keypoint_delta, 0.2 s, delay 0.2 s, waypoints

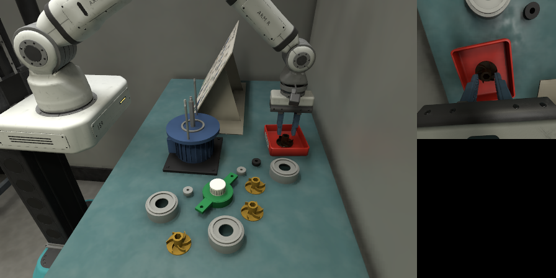R 218 441 665, 0 100 0, -99 0 14, 30. Base. Camera 491, -2 57 82, 100 3 0

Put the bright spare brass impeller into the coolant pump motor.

R450460440500500500500500500 B500500500
